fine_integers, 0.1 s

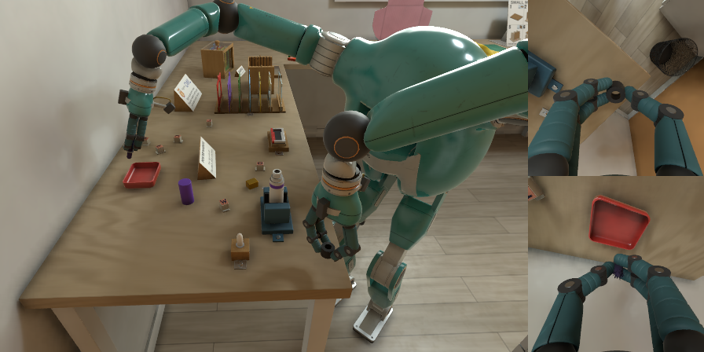R 629 -440 109, 36 -13 -92, 35 94 0, 0, tips 0 -9 146, 12 5 147, -12 9 147. L 507 97 58, 0 0 -100, 10 99 0, 14, tips 0 18 145, 12 -13 146, -12 -14 146. Base. Camera 867 296 501, -57 -59 -58, -72 69 0
62882,-44036,10918,4894,27124,-968,0,0,-941,14588,1152,545,14666,-1152,947,14691,50747,9741,5787,-1576,-31361,71,1431,0,1789,14500,1151,-1286,14647,-1151,-1419,14617,0,0,0

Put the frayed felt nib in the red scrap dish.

62991,-44146,8636,4893,27024,-1030,51,0,-403,14341,1151,134,14498,-1151,442,14513,50738,9755,5822,-1575,-31361,73,43,0,177,13833,1151,-41,14102,-1151,-204,14165,2,2,0
